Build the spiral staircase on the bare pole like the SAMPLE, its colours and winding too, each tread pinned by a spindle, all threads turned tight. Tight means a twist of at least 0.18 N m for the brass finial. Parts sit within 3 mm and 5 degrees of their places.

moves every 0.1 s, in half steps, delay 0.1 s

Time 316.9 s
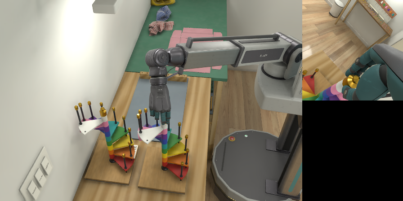C542 R501703455501600500507500400018t515529622i523560622m506563623r492530575l483532567e516659496

R498500502500566500500r500499496l501499496
R497500503500584500500r500499496l501499496
R497498503500594500500r500499496l501500496
R497498503500598500500t502509497i499496499m499493497r500499496
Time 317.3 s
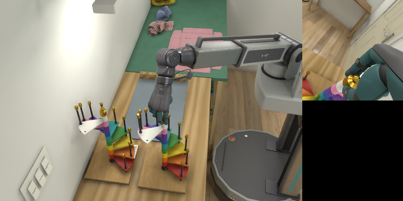C542 R501703455501600500463501407018t514529622i524560622m507563623r492529571l484531562e528660496

R497500503500598502500t502510497r500499496l500500498
R497498503500598502500i499495499m499492497r500500496l500500498
R497498503500598502500r500500496
R497498505500598502500
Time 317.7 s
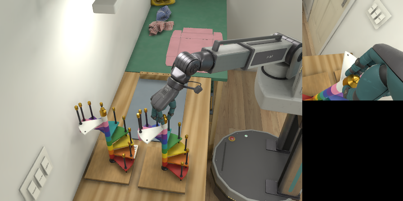C542 R501703455501600499411501455017t515529621i524560622m506563623r492528567l484531558e542660487

R497498505502598500500r500500497
R499498504502598500500
R499498504502598500500
R499498504502598500500
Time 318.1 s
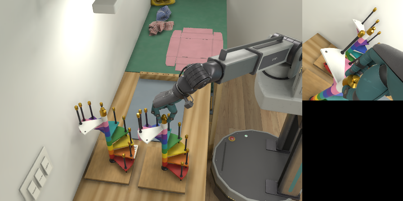C542 R500703455500600499404500527017t515529621i524560622m506563623r492528565l483531557e545659470

R499498504502590500500
R499498504500572500500
R501498504500546500500
R500498502502520498500t501508498i499496499m500494498
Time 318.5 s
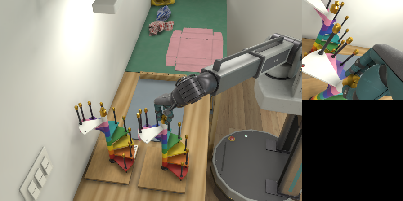C542 R500703455499600499439500580017t515529621i524560622m506563623r492528565l483531556e537659455

Rt500507498i499497499
R500498502500500500500t501508498i499496499
Rt501509497i499495499m499493497
Rt501510497
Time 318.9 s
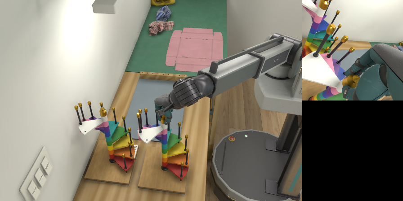C542 R500703455499600500447499585018t515529622i524560622m507563623r492528565l483531556e535659453

R500498502500496498500t500505499i499497500m500496499r500500499
R500498502500490498500t500499500i500501500m501500500r500500499l500500499
R500498502500474500500m500501500r499500500l500500499
R500498502498452500500t500499500i500501500m500501500r499500500l500500501
